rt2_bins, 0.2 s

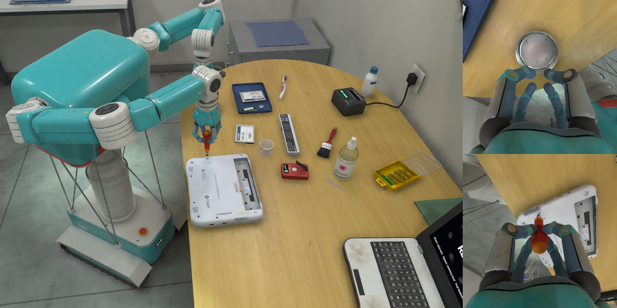R 479 17 879, 0 0 -100, 84 -54 0, 17, tips 0 -15 122, 14 0 122, 0 15 122, -16 0 122. L 313 290 840, 0 0 -100, 57 -82 0, 22, tips 0 18 123, 18 0 123, 0 -17 123, -18 0 123. Base. Camera 921 -764 1674, -30 65 -69, 90 44 3

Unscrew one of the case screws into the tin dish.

0 128 128 128 128 128 39 251 128 128 128 128 128 128 128 128 128 128 128 128 128 128 128 128 128 128 211 128 128 128 128 128 128 128 128 128 128 128 128 128 128 128
